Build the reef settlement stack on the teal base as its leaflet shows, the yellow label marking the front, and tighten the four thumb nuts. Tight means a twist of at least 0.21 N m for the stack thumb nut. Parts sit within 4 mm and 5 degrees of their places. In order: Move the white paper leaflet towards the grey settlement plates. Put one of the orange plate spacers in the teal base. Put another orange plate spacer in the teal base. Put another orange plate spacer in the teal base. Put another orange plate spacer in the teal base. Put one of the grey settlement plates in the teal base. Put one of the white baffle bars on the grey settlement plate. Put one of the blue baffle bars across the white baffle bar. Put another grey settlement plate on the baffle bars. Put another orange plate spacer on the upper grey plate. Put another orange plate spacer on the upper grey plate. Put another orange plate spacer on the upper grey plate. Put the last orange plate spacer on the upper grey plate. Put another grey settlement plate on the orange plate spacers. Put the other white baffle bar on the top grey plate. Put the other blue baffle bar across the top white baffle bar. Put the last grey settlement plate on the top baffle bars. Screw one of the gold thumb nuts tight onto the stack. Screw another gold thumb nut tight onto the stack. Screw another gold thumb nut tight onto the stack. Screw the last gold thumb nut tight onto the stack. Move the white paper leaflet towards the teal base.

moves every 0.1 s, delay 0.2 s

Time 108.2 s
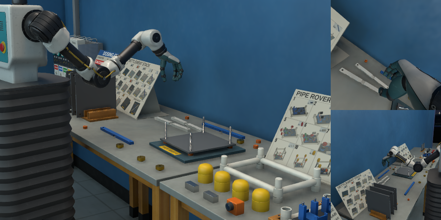C513 R501598829500600500585500553036t515521625i521572626m504572625r487573621l473575609e422586778

R499523500500500500500e501525501
R498519500e502523502
R498518501e502523502
R498520501e502524502
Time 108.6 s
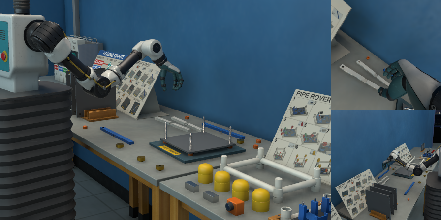C513 R501608829500600500585500553036t515521625i521572626m504572625r487573621l473575609e422594778

R499521500e502525502
R499520500e502525502
R499519500e503524502
R498518500e502524503
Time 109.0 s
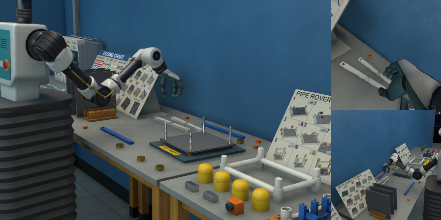C513 R501617829500600500585500553036t515521625i521572626m504572625r487573621l473575609e422604779

R498519500e502525503
R498520500e503525503
R498521500e503525503
R499517500e503524503
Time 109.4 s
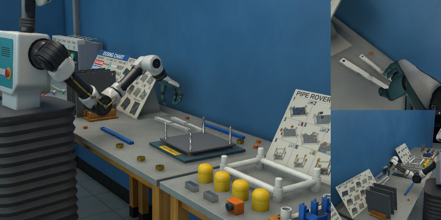C513 R501625829500600500585500553036t515521625i521572626m504572625r487573621l473575609e422615780

R499511500e505522505
Re504514504
hold
hold
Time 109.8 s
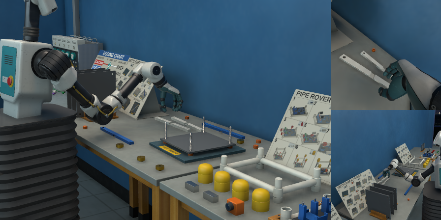C513 R501633829500600500585500553036t515521625i521572626m504572625r487573621l473575609e424626782

R498499500
hold
hold
R506509503497499503500
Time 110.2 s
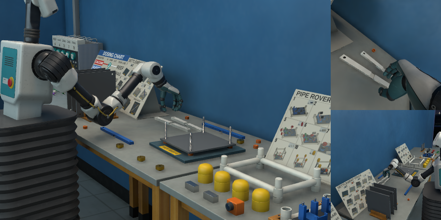C513 R501632829500600500585500553036t515521625i521572626m504572625r487573621l473575609e424626782

R513518505495499505500
R516519509499499501500
R514515512503500496500
R507508510504500495500
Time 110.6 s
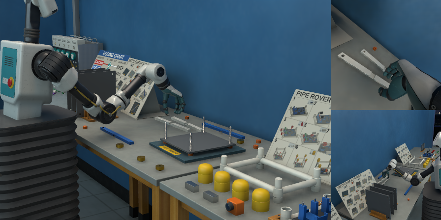C513 R504637830495600496584506553036t515521625i521572626m504572625r487573621l473575609e427624782

hold
hold
hold
hold
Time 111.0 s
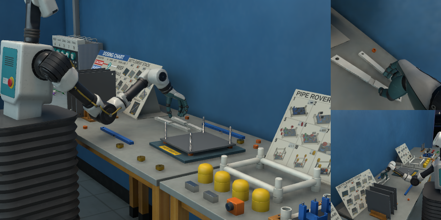C513 R508640833500600500584500554036t515521625i521572626m504572625r487573621l473575609e427624781

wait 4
R499511500
R499523500
R499529500
R499524500
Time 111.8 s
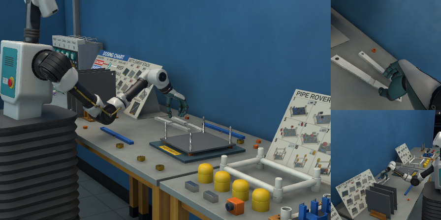C513 R508641833500600500584500554036t515521625i521572626m504572625r487573621l473575609e427625781

R498516500
hold
hold
hold
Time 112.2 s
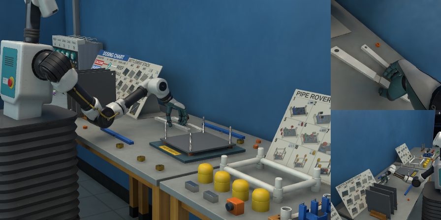C513 R508651833500600500584500553036t515521625i521572626m504572625r487573621l473575609e425628779

Rt500506500i500494500m500495500r500495500l500495500
hold
Ri500494500m500495500r500495500l500495500
Rt500507500i500493500m500495500r500495500l500495500
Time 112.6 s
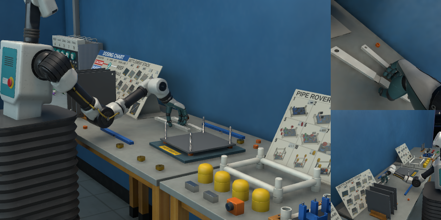C513 R508651833500600500585500553033t515522625i521570626m504570625r487570621l472572609e425628779

Rt500507500i500494500m500495500r500495500l500495500
Rt500508500i500493500m500495500r500495500l500495500
Rt500510499i500493500m500495500r500495500l500495500
Rt500511499i500493500m500495500r500495500l500495500
